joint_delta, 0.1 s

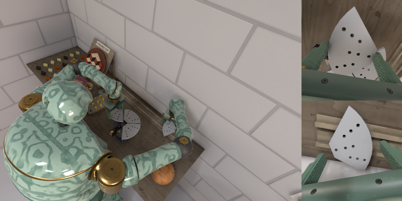R joints 97 33 -98 71 119 -95 50, 606 -235 53, 0 0 -100, -29 96 0, 106. L joints 102 23 -85 118 132 -116 41, 393 49 161, 0 0 -100, 100 -4 0, 87. Torso joints 260. Base. Camera -29 -420 992, 58 33 -75, 59 -80 10

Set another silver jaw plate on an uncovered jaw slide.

R501500500501500500501500 L496431491535486515561490 B500500500
